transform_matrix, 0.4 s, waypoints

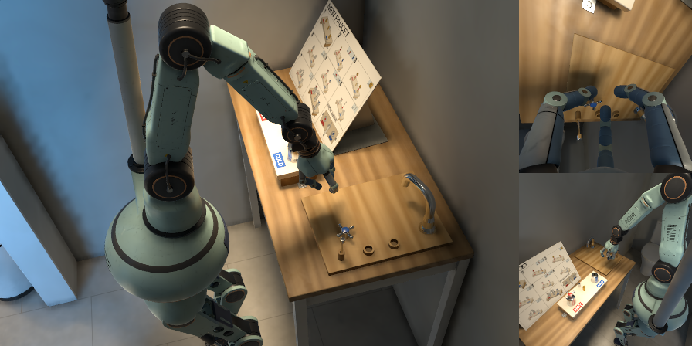R 364 -53 133, 28 -3 -96, 93 -25 28, 30, tips 0 -22 146, 20 11 146, -20 11 146. Base. Camera 14 -988 1323, 12 65 -75, 96 -28 -9
matrix: 0.247 0.926 0.284 0.364 0.968 -0.249 -0.028 -0.053 0.045 0.282 -0.958 0.133; gripper: 0.030; thumb: 0.000 -0.022 0.146; index: 0.020 0.011 0.146; middle: -0.020 0.011 0.146
base: 0.000 0.000 0.000

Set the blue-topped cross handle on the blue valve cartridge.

matrix: 0.472 0.882 0.001 0.370 0.882 -0.472 -0.003 -0.144 -0.002 0.002 -1.000 0.079; thumb: 0.000 -0.023 0.146; index: 0.020 0.012 0.146
